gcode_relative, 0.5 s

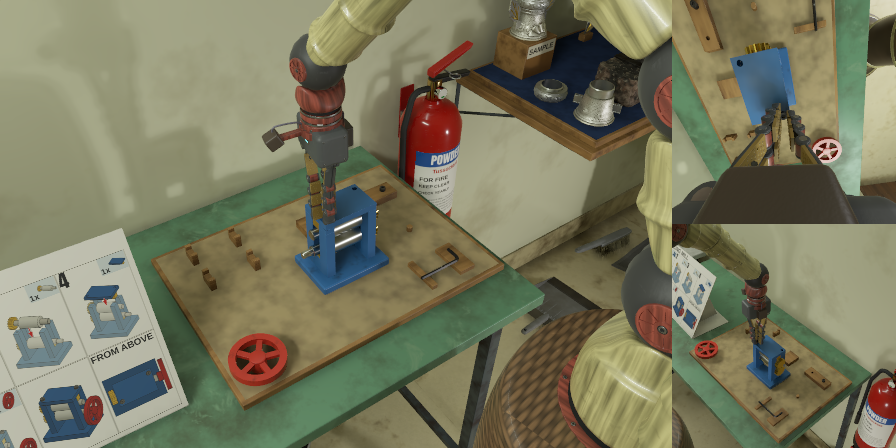R 589 -6 184, -1 -1 -100, -95 32 0, 9. Base. Camera -43 548 880, 56 -51 -65, -69 -73 -2

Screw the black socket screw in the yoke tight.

G91 G1 X0.1 Y0.2 Z1.0 A0.0 B0.0 C5.9 S23.7
